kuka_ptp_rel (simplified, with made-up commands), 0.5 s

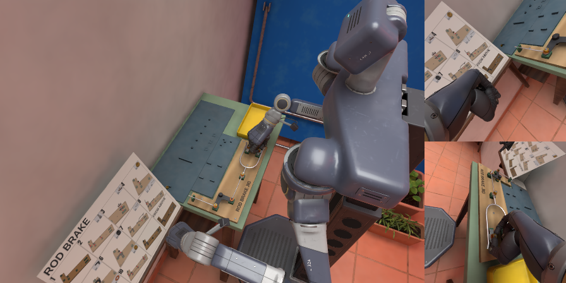R joints -33 -33 34 122 49 -73 -59, 266 -161 21, 0 0 -100, 50 87 0, 1, tips 18 34 106, 18 57 108, 7 44 66, -10 41 58, -21 40 53. L joints -66 -50 77 111 66 -60 -29, 362 338 66, -1 0 -100, -90 43 1, 0, tips 21 -44 80, 18 -47 124, 6 -44 74, -10 -40 66, -22 -39 60. Torso joints 657. Base. Camera 138 635 1005, 26 -59 -76, -92 -39 0

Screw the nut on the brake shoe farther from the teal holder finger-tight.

R: PTP_REL {A1 3.05, A2 -1.89, A3 -3.54, A4 1.44, A5 -2.77, A6 3.99, A7 4.83}
R: GRIP(0.0)
R: SET_thumb({thumb_x 1.2, thumb_y 8.5, thumb_z -4.5})
R: SET_index({index_x 1.8, index_y -8.1, index_z -5.9})
R: SET_middle({middle_x 0.0, middle_y 1.0, middle_z -2.7})
R: SET_ring({ring_x -0.9, ring_y 1.0, ring_z -0.7})
R: SET_little({little_x -0.2, little_y 0.3, little_z -1.1})
